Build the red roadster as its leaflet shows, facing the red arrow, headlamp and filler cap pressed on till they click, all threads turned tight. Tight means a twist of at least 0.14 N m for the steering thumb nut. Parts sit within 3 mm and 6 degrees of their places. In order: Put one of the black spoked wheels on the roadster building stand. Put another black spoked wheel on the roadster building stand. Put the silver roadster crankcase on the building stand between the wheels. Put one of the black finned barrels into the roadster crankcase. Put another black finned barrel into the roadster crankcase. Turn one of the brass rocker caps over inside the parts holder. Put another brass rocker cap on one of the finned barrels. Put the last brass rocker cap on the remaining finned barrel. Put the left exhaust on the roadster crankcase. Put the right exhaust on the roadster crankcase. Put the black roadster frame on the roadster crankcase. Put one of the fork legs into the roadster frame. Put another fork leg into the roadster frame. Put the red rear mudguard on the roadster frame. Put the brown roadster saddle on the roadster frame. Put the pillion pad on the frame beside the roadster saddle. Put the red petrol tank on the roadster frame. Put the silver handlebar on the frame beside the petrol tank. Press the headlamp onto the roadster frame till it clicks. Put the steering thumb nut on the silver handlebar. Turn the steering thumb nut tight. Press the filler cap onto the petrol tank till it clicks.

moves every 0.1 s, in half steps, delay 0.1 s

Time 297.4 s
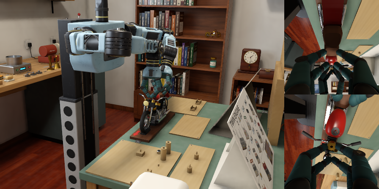C517 R515595563496599487596500472015t518485631i519515631m481505627r481494627e485529506 L527598592476579443592499460021t518518630i519481630m481487628r481513628e542543701

R490504514500652500500
R492502517500652500500e475506478
R496502519501644502500e474502477 Le511502478
R500502514501606502500
hold
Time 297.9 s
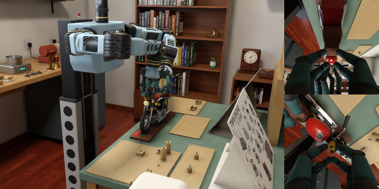C517 R512595566487599497528500404015t518485631i519515631m481505627r481494627e484531505 L527598592476579443592499460021t518518630i519481630m481487628r481513628e542543701

hold
R504502502500508500500t500511496i500484494m500495498r500505498
Rt500509497i500486495m500497499r500503499
Rt500511496i500484494m500495498r500505498
Rt501510497i500486495m500496498r500504498
R504502499500496500500t500506499i500492498m500499500r500501500
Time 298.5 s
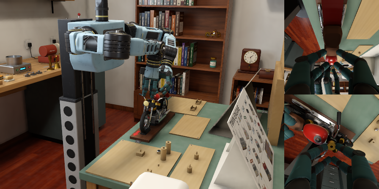C517 R512595567487599499510501400015t518484631i519516631m481506628r481493628e484531504 L527598592476579443592499460021t518518630i519481630m481487628r481513628e542542701

R505502497500470500500t500502499i500497499m500499500r500501500
R507502493500440500500t500499500i500501500m500501500r500499500
R509504489498406501500t500497500i500503500m500503500r500497500
R513504486498386501500t500495500i500505500m500505500r500495500
R515504487498374501500t500493499i500507499m500512501r500489501e490490492
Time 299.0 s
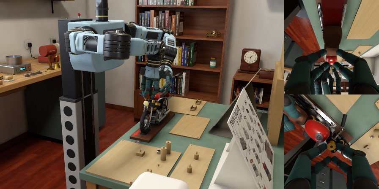C517 R512595566487599496534500406020t518482631i519518631m481507628r481492628e484531505 L527598592476579443592499460021t518518630i519481630m481487628r481513628e542542701

R518504488500370500500i500505499m500513502r500489502
R520502491500368500500t500498500i500503500m500511502r500490502
R522502492500366500500m500507502
R524502496498366501500r500496501e483490485
R524504500498366501500
